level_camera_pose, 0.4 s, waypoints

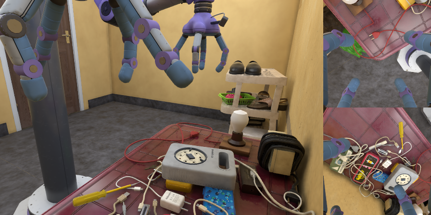R -98 42 285, 0 100 0, 51 0 86, 126, tips 0 -79 179, 140 0 163, 0 67 179, -140 0 163. L 139 68 749, -1 100 -2, -33 -2 -94, 129, tips 0 79 179, 70 0 179, 0 -70 179, -70 0 179. Camera 893, 0 29 96, 100 -1 0
R475511321500600500551500586126t500500500i500500500m500500500r500500500 L535517437499600498467498406129t500500500i500500500m500500500r500500500

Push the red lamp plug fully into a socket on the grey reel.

R475511321500600500551500586093t500517500i506500494m500481500r494500494 L535530438501600496478496403095t500483500i481500500m500519500r519500500
